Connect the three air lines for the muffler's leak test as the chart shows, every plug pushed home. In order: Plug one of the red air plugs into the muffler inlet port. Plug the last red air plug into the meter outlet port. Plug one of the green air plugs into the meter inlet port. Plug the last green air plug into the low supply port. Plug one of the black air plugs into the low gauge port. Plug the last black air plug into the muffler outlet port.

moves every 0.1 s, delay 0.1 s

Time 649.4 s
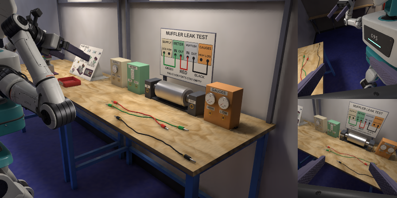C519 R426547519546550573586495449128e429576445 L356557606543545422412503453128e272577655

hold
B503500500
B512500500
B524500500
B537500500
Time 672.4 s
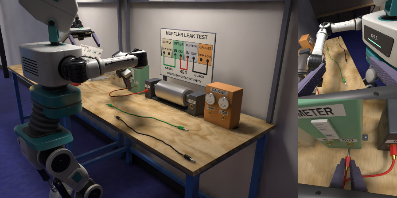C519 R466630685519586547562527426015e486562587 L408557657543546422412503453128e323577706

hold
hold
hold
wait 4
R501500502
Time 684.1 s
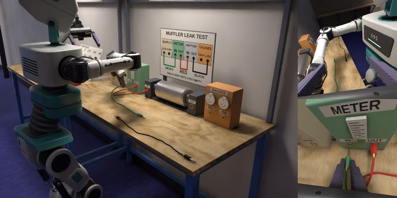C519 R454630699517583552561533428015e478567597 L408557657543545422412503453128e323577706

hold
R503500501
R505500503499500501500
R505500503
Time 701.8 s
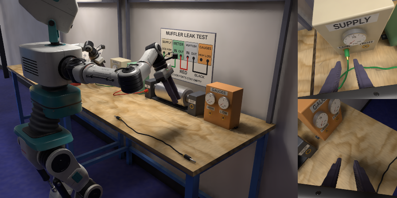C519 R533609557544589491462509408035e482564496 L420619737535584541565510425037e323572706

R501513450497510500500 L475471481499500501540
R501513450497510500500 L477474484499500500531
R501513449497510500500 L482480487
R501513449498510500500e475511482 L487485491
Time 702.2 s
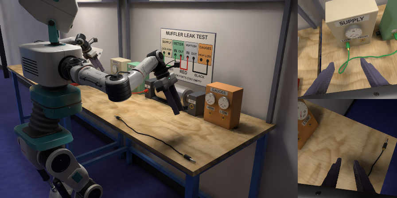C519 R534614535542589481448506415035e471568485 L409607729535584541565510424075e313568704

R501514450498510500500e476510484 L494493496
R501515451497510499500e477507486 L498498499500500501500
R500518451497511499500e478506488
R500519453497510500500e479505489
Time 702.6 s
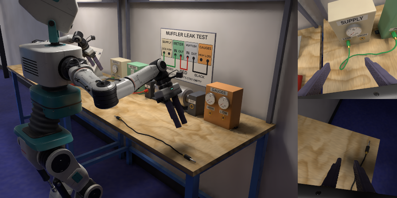C519 R534621514539588472436503423035e460572478 L407604727535584541565510424100e311567704

R500519457497510500500e484503492
R500519462497510500500
R500515470498508499500
R500510479499506499500
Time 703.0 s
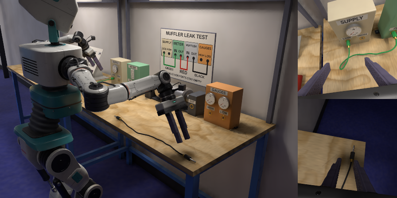C519 R534629496534587463425501434035e453574474 L407604727535584541565510424100e311567704

R500505489499504500500
hold
R500500501
hold
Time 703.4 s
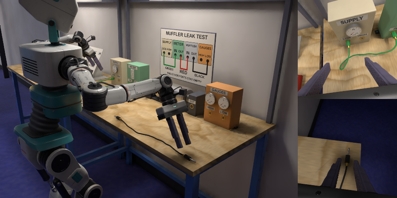C519 R534631491532586461422500437035e452573473 L407604727535584541565510424100e311567704

hold
hold
R502507498500500500494
R504515495
R506520492
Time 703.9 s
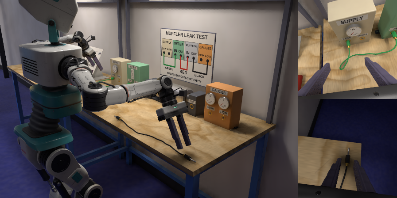C519 R535633491532586461422500437035e452573474 L407604727535584541565510424100e311567704

R507521491
R504518494e501504501
R501512498
R500506500
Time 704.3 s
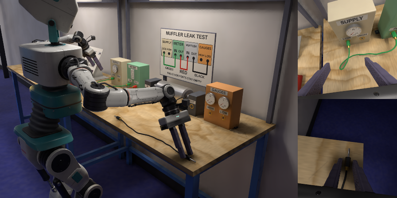C519 R537641488532586460422500437029e453573474 L407604727535584541565510424100e311567704

hold
hold
R500502500500500500470
hold
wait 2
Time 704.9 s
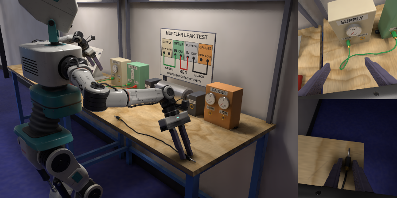C519 R537642488532586460422500437029e453574474 L407604727535584541565510424100e311567704

hold
hold
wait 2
R502493503
R504484506500499500500
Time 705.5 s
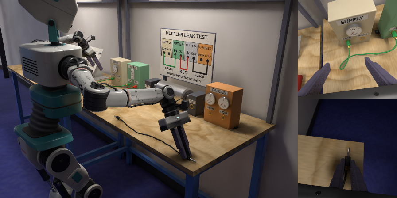C519 R537642488532586460422500437015e453574474 L407604727535584541565510424100e311567704

R506476509499494500500
R508473512497489500500
R511473515496486500500
R514476519496483500500
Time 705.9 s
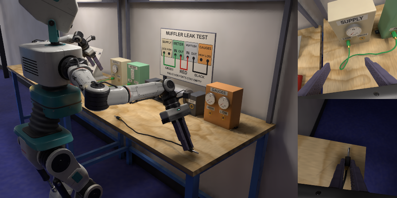C519 R539633492536585462428499431015e454573474 L407604727535584541565510424100e311567704

R516481522496482501500
R517485524495482501500e513500507
R519490527495481500500
R519495528496481500500
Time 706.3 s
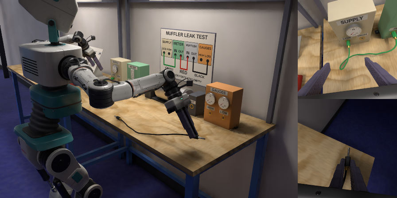C519 R546624501544583466448493415015e458572476 L407604727535584541565510424100e311567704

R519498528496482500500
R520499528496482500500
R520499528496482500500
R519499529496481500500
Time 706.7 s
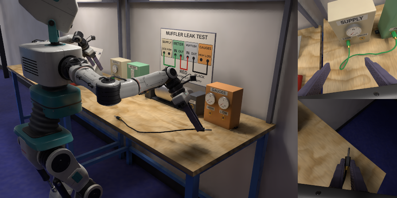C519 R554622513552581474474487404015e464570480 L407604727535584541565510424100e311567704

R518499529496481500500
R518499529496482500500
R519499529496482500500
R519500529496481501500
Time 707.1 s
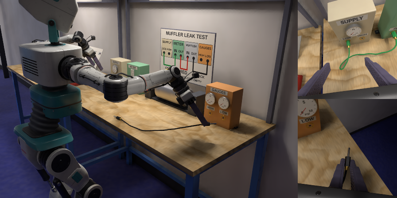C519 R563622526557580484501480402015e470568484 L407604727535584541565510424100e311567704

R518501528496482501500
R518503527496482500500
R519506527496482500500
R519509526496481500500
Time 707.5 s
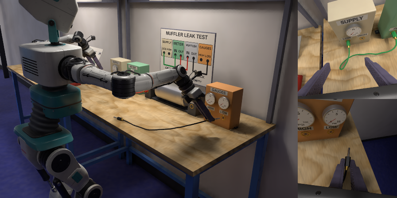C519 R571623538559580495528474408015e476567490 L407604727535584541565510424100e311567704

R517511522496481500500
R515512516496482500500
R511511512497485500500
R508509508498488500500
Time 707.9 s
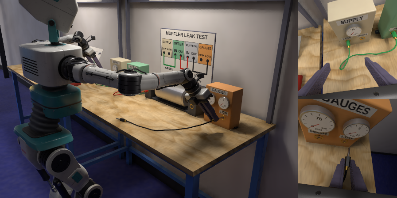C519 R578627548558581507552469421015e481566496 L407604727535584541565510424100e311567704

R504504504
R501501501499498500500
hold
hold
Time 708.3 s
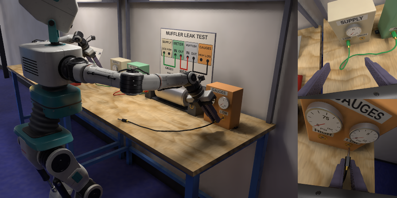C519 R580630550557581511561467428015e483567497 L407604727535584541565510424100e311567704

R500500502
R501500504
R502501504
R503501503
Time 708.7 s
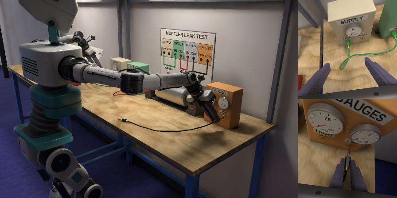C519 R581630551557581511561467428015e483567498 L407604727535584541565510424100e311567704

R505500505
R507499507
R509499507
R511501509e507496511 Le500500501
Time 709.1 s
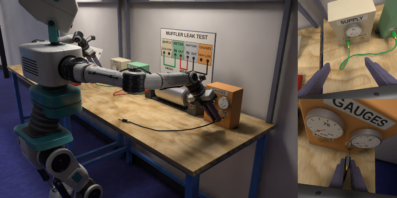C519 R582630553557581511561467428015e485566500 L407604727535584541565510424100e311567704

R510501509
R511501509500500499500
R511501509
R513500511
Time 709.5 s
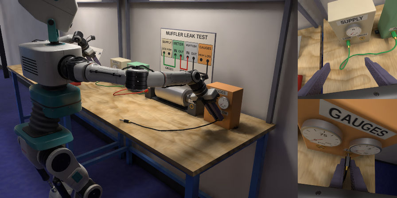C519 R586630555557582510561467428015e488565504 L407604727535584541565510424100e311567704

R512500510
R509500508
R505500504
R501500501
